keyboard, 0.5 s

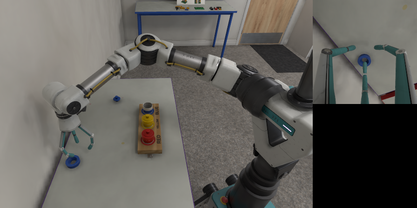R -334 697 525, 0 100 0, 53 0 -85, 68, tips 0 -41 199, 35 20 199, -35 20 199. Base. Camera 745, 0 65 76, 100 0 0

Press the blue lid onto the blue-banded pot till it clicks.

> d1 r1 s1 B 30 33 0.1
